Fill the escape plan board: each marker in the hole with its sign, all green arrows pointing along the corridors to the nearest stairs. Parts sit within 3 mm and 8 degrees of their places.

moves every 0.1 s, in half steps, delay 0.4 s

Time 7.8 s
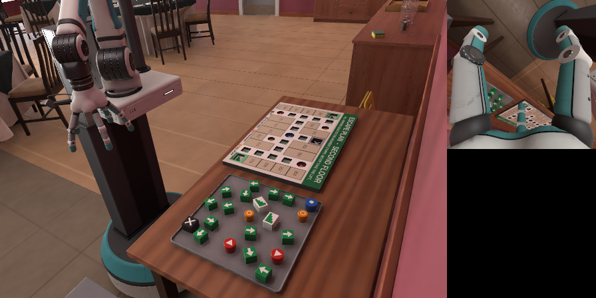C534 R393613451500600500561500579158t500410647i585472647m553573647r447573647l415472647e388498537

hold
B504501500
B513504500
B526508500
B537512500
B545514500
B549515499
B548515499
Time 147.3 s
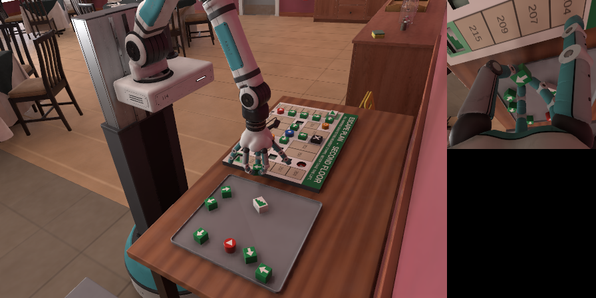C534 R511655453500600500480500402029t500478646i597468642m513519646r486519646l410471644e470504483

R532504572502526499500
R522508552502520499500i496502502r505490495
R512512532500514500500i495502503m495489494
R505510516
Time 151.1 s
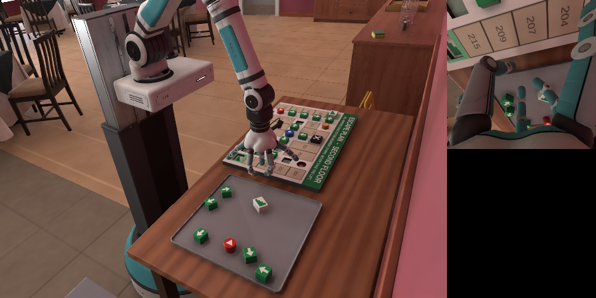C534 R512657450500600500489500401044t500470647i611464630m518524646r482525646l388463629e472505483

R453498388498456501500
R453498388500456500500
R453498388500456500500
R455500391498456501500
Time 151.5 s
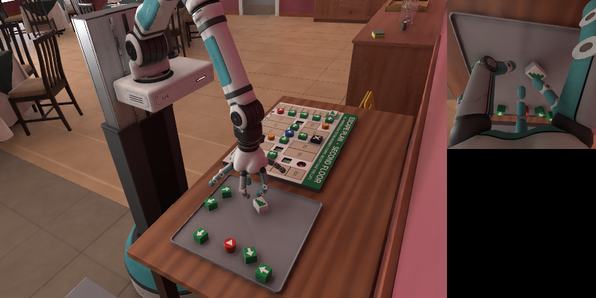C534 R502657426500600500523500403044t500470647i612464629m518524646r482525646l388463629e466509471

R460502407498462501500
R469508425497470499500
R479514450497480499500
R487518471498488501500
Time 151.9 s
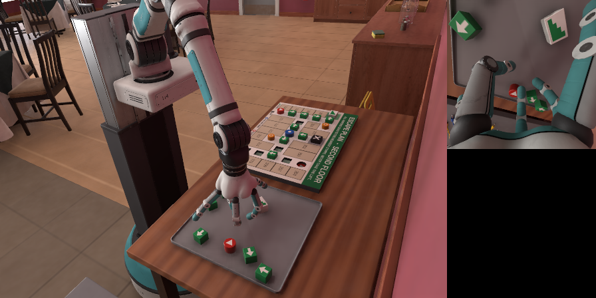C534 R493657404500600501550501413044t500470647i612464629m518524646r482525646l388463629e460516459

R493512488498494501500
hold
hold
hold
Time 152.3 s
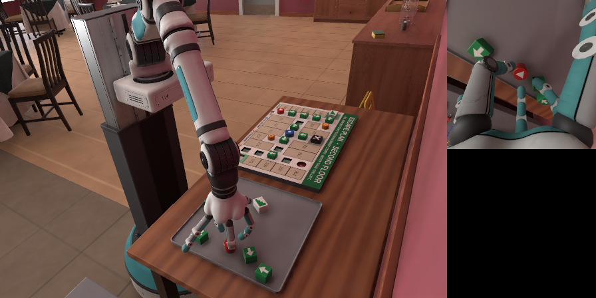C534 R486659387500600501569500428044t500470647i612464629m518524646r482525646l388463629e456523451

hold
hold
R502500503
hold
